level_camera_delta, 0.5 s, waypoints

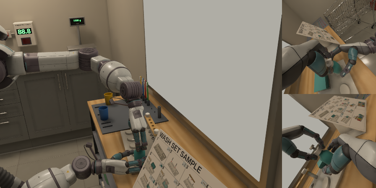R -53 699 1013, 74 9 66, 66 1 -75, 74, tips 21 11 153, 34 105 155, 9 106 154. L -44 638 1018, 5 100 0, -30 1 95, 27, tips 21 -33 153, 34 -80 154, 9 -79 155. Base. Camera 762, -2 36 93, 100 5 0

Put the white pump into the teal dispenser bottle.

R500500500500500500490t500505500i500495500m500495500 L500503500500500500485t501484496i498507498m500508497 B500500500
